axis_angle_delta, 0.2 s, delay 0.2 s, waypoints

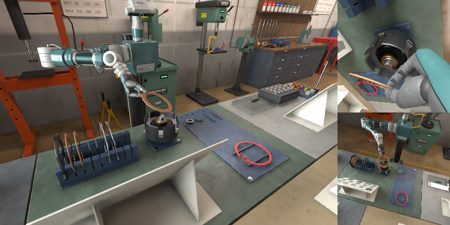R 508 -164 228, 83 54 -12, -10 -7 -99, 0, tips 15 38 124, 17 52 126, 7 45 63, -10 43 56, -22 42 51. Base. Camera 1167 -427 524, -75 45 -49, 50 86 2

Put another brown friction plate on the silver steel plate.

position: 0.0 1.6 -2.4; rotation: 0.47 -0.63 -0.62 5.7; thumb: 0.2 1.2 -0.4; index: 0.2 -1.1 -0.4; middle: 0.0 -0.1 0.1; ring: 0.0 0.0 0.1; little: 0.1 -0.1 0.1
base: 0.0 0.0 0.0
